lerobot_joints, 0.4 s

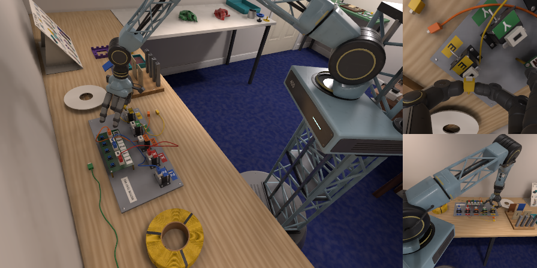R joints 31 66 24 81 -36 35 -62, 828 -216 70, 10 0 -100, 34 94 3, 14, tips 0 -21 158, 30 108 169, 0 16 159, -30 108 169. Torso joints 666. Base. Camera 601 589 762, -14 -68 -72, -99 7 12
{"j1.pos": 31.3, "j2.pos": 66.0, "j3.pos": 24.0, "j4.pos": 80.8, "j5.pos": -36.3, "j6.pos": 35.0, "j7.pos": -61.8, "grip.pos": 9, "thumb_x.pos": 0.0, "thumb_y.pos": -21.4, "thumb_z.pos": 158.0, "index_x.pos": 30.3, "index_y.pos": 107.6, "index_z.pos": 169.3, "middle_x.pos": 0.0, "middle_y.pos": 15.7, "middle_z.pos": 159.4, "ring_x.pos": -30.3, "ring_y.pos": 108.0, "ring_z.pos": 169.2, "t1.pos": 665.7, "forward.pos": 0.0, "left.pos": 0.0, "turn_left.pos": 0.0}

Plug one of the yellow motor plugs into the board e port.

{"j1.pos": 22.2, "j2.pos": 61.0, "j3.pos": 10.0, "j4.pos": 88.5, "j5.pos": -39.4, "j6.pos": 18.8, "j7.pos": -35.0, "grip.pos": 0, "thumb_x.pos": 0.0, "thumb_y.pos": -17.6, "thumb_z.pos": 156.9, "index_x.pos": 30.3, "index_y.pos": 98.6, "index_z.pos": 174.4, "middle_x.pos": 0.0, "middle_y.pos": 11.1, "middle_z.pos": 157.1, "ring_x.pos": -30.3, "ring_y.pos": 98.0, "ring_z.pos": 174.5, "t1.pos": 665.1, "forward.pos": 0.0, "left.pos": 0.0, "turn_left.pos": 0.0}
